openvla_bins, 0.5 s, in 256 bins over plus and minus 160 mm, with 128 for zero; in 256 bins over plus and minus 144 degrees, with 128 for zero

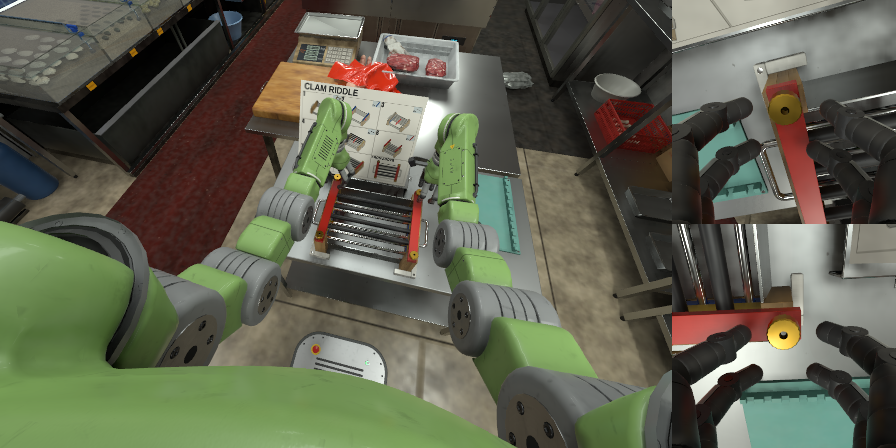R 302 -106 829, 0 50 87, 26 -84 48, 49, tips 17 -32 147, 18 33 147, -18 26 146, -18 -26 146. L -4 -155 857, 0 50 87, 88 41 -24, 50, tips 19 34 147, 18 -32 147, -18 -26 146, -18 27 146. Base. Head 13 60. Camera 789, 0 -50 -87

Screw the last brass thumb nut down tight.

128 128 128 128 128 128 142 129 124 128 128 131 128 128 134 128 128 122 128 128 128 128 128 128 128 143 128 130 128 128 124 128 128 123 129 128 133 128 128 128 128 128 128
